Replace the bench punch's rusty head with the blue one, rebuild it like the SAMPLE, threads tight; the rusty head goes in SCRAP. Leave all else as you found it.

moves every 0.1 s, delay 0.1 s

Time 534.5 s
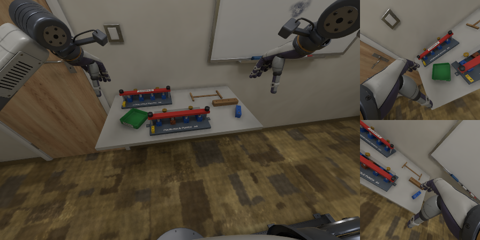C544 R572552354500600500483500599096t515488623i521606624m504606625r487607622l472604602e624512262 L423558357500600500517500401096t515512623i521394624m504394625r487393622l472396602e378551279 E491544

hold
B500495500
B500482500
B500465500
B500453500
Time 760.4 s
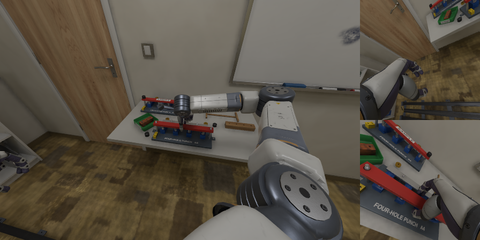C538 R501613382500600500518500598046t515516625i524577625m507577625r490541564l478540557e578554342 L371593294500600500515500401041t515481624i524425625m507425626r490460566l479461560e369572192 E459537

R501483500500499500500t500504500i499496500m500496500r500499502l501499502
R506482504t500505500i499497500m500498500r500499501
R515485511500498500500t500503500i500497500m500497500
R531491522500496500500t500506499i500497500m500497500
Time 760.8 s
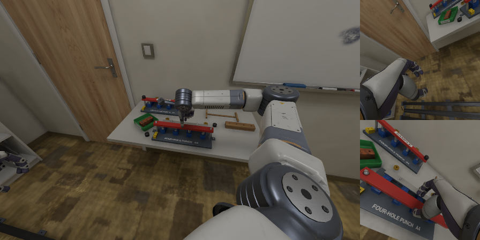C538 R503607383500600500517500599040t515519625i523574625m507575625r490540566l479539560e580553341 L371593294500600500515500401041t515481624i524425625m507425626r490460566l479461560e369572192 E459537

R546495532500493500500t499500500i500499500m500499500
R553499537500492500500
R552502536500493500500t500498500i500501500
R547510533501494500500
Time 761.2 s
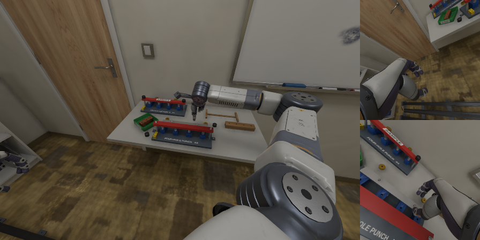C538 R520605396500600500508500600038t515520625i523573625m507574625r490540566l479539560e591555333 L371593294500600500515500401041t515481624i524425625m507425626r490460566l479461560e369572192 E459537

R542519529501494500500
R534530524500495500500
R528537519500496500500
R518533513
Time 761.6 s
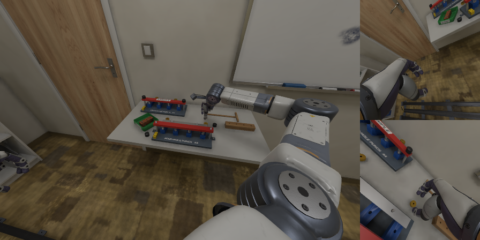C538 R537614408500600499500501600038t515520624i524573625m507574625r490540566l479539560e598557327 L371593294500600500515500401041t515481624i524425625m507425626r490460566l479461560e369572192 E459537

R511522508501499500500
R505510504501499500500
R501503501
hold
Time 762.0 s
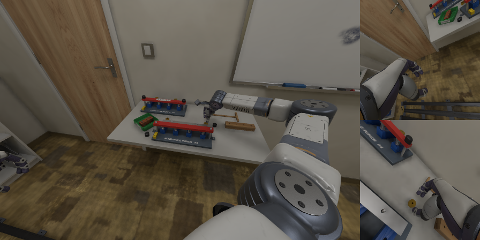C538 R541622411500600500498500600038t515520624i524573625m507574625r490540566l479539560e598558327 L371593294500600500515500401041t515481624i524425625m507425626r490460566l479461560e369572192 E459537

hold
R500500500
hold
R499500500
R498500501 B500500499
R496500501 B500501497
R496500501500499500500 B501501496
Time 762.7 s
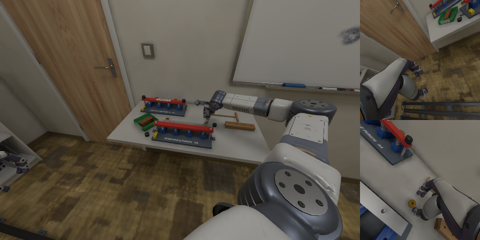C538 R540622411500600500498500600038t515520624i524573625m507574625r490540566l479539560e598558327 L371593294500600500515500401041t515481624i524425625m507425626r490460566l479461560e369572192 E459537

R494500500 B502501495
R493500502500498500500 B501501494
R492500502 B501501493
R492499501500498500500 B501501492
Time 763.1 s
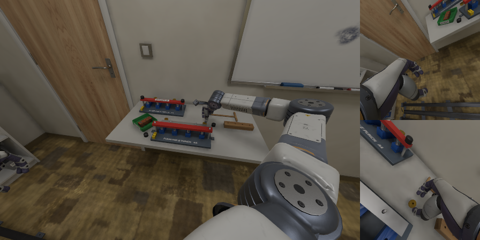C538 R538622411500600500496500600038t515520624i524573625m507574625r490540566l479539560e597558328 L371593294500600500515500401041t515481624i524425625m507425626r490460566l479461560e369572192 E459537

R490500501 B502502491
R488500502500498500500 B502502490
R487500502500498500500 B502502489
R486501502500497500500 B502502488
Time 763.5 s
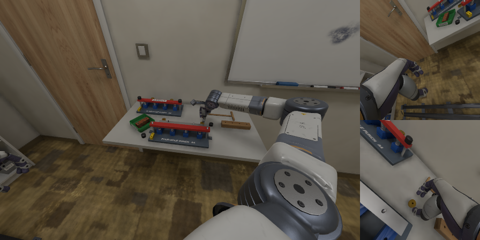C538 R534622412500600500494500600038t515520624i524573625m507574625r490540566l479539560e595558330 L371593294500600500515500401041t515481624i524425625m507425626r490460566l479461560e369572192 E459537

R485500502500497500500 B503502486
R484500502500497500500 B503502486
R483500502500497500500 B503503485
R482500502500497500500 B503503484
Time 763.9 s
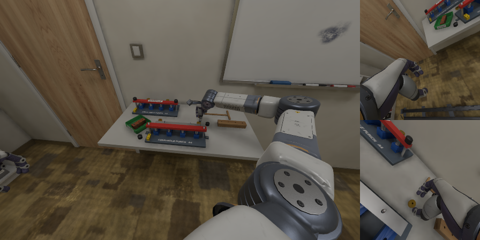C538 R528622413500600500490500599038t515520624i524573625m507574625r490540566l479539560e591557333 L371593294500600500515500401041t515481624i524425625m507425626r490460566l479461560e369572192 E459537

R482500502500497500500 B503503483
R480501502500496500500 B503503482
R480500502500496500500 B504503481
R479499502500496501500 B504503481
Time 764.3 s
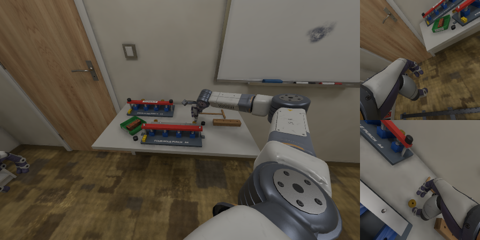C538 R520622413501600500485500599038t515520624i524573625m507574625r490540566l479539560e587557336 L371593294500600500515500401041t515481624i524425625m507425626r490460566l479461560e369572192 E459537

R478500501500496500500 B504504481
R476500500500496500500 B504505480
R476500500500496500500 B504505478
R475500501500496500500 B504504478
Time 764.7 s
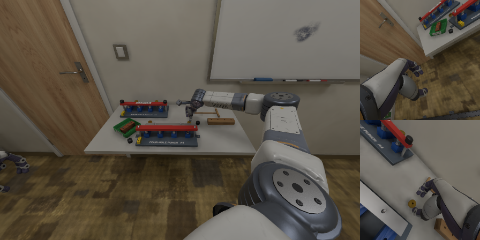C538 R511622414500600500479500598038t515520624i524573625m507574625r490540566l479539560e581558340 L371593294500600500515500401041t515481624i524425625m507425626r490460566l479461560e369572192 E459537

R475500501500495500500 B504504477
R475501500500495500500e484497509 B504505477
R475500499500495500500e484496510 B504505476
R472499499500495500500 B504505476
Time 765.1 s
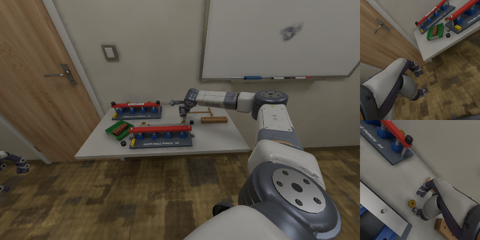C538 R501623414500600500473500596038t515520624i524573625m507574625r490540566l479539560e575558343 L371593294500600500515500401041t515481624i524425625m507425626r490460566l479461560e369572192 E459537

R472500499500495500500 B504505475
R472500499500495500500 B504506475
R473500499500495500500 B504506475
R471499497500495500500 B504506475
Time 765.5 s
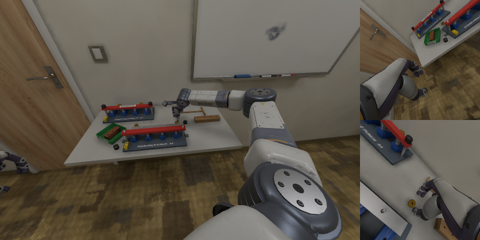C538 R490622413500600500466500594038t515520624i524573625m507574625r490540566l479539560e567557347 L371593294500600500515500401041t515481624i524425625m507425626r490460566l479461560e369572192 E459537

R471500497500495500500 B504506474
R471501497500495500500 B503506474
R472500497500495501500 B503507473
R472500496500495501500 B504507473
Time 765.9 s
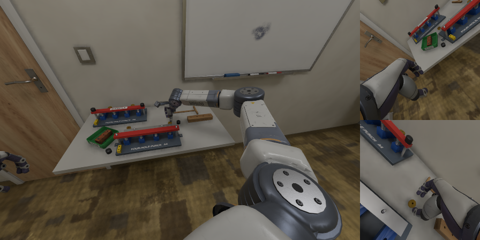C538 R478622412501600500459500591038t515520624i524573625m507574625r490540566l479539560e559557349 L371593294500600500515500401041t515481624i524425625m507425626r490460566l479461560e369572192 E459537

R472500496500495500500e479498505 B504506474
R470501495500494500500e477496505 B503506474
R471499495500494500500e479498503 B503507474
R473499494500495500500 B503507474
